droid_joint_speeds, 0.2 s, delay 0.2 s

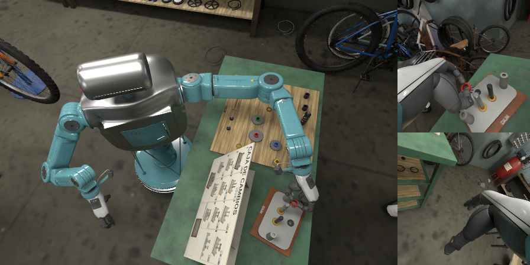R joints 31 42 -22 144 31 -107 48, 425 -226 17, -10 0 -100, 100 0 -10, 96, tips 15 -12 123, 21 106 124, 4 106 125. L joints 117 74 -95 86 79 -58 51, 630 471 161, 16 -29 -94, -88 -48 0, 8, tips 18 -30 108, 19 -61 108, 6 -45 63. Torso joints 169. Base. Camera 741 138 1026, -49 8 -87, 26 96 -6

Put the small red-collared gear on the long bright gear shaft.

[0.00, 0.00, 0.00, 0.00, 0.00, 0.00, 0.00, 0.00, 0.000, 0.000, 0.000, 0.000, 0.000, 0.000, 0.000, 0.000, 0.000, -0.07, -0.05, -0.03, 0.05, -0.08, -0.04, 0.10, 1.00, 0.000, 0.000, 0.000, 0.000, 0.000, 0.000, 0.000, 0.000, 0.000, 0.000, 0.000, 0.000, 0.00]
